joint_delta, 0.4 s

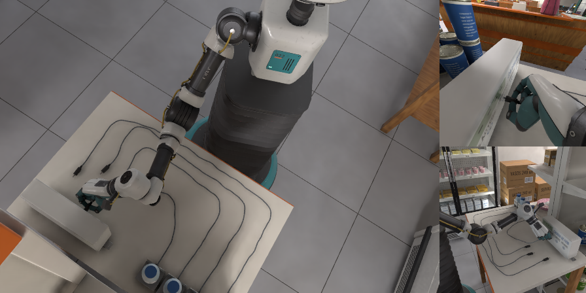R joints 38 18 61 -29 -83 114, 572 -525 45, 46 -20 -87, -40 -92 0, 1, tips 17 36 106, 18 58 108, 6 45 64, -10 43 56, -22 42 51. Torso joints 390. Base. Camera 868 -268 1399, -40 9 -91, -14 98 16

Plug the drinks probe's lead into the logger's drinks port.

R531494453490520505499t504526481i507474479m500500499r500500500l500500500 B500500500
